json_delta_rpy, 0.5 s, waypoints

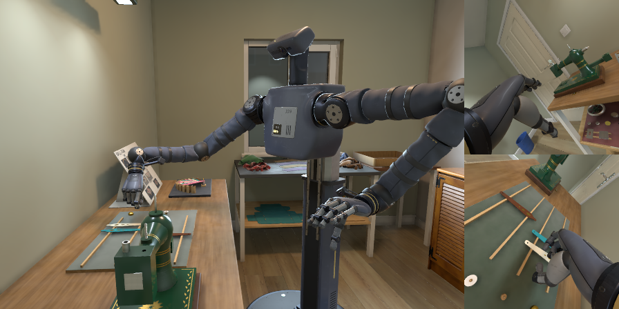R 590 -316 71, -2 0 -100, 46 89 -1, 17, tips 17 24 106, 17 70 108, 6 44 74, -10 40 66, -22 39 59. L 337 379 152, 72 0 -70, -70 0 -72, 96, tips 15 12 123, 21 -106 124, 4 -106 125, -13 -107 122, -28 -104 102. Base. Camera 900 829 459, -54 -83 -16, -83 55 -1

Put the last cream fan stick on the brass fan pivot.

{"right": {"position": {"x": 37.6, "y": 29.5, "z": -29.8}, "rotation": {"roll": -0.5, "pitch": -0.7, "yaw": -3.3}, "thumb": {"thumb_x": 0.2, "thumb_y": -0.7, "thumb_z": 0.0}, "index": {"index_x": 0.0, "index_y": 0.0, "index_z": -0.1}, "middle": {"middle_x": 0.0, "middle_y": 0.0, "middle_z": 0.1}, "ring": {"ring_x": 0.0, "ring_y": 0.0, "ring_z": 0.1}, "little": {"little_x": 0.2, "little_y": 0.0, "little_z": 0.1}}, "left": {"position": {"x": 0.0, "y": 0.1, "z": -0.1}}, "base": {"forward": 0.0, "left": -0.1, "turn_left": 0.0}}
